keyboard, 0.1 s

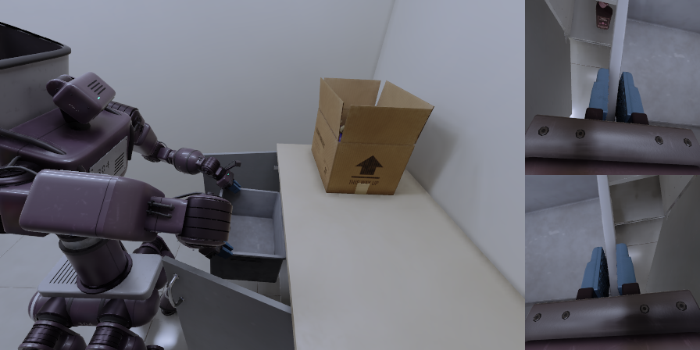R -98 725 576, 70 71 1, 0 1 -100, 13. L -98 729 963, 68 73 0, 0 0 -100, 13. Camera 1494, 2 55 83, 100 -4 0

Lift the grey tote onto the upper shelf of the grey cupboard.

R> d10 f5 s5 l1 x12 L> d11 f5 s5 l1 x13
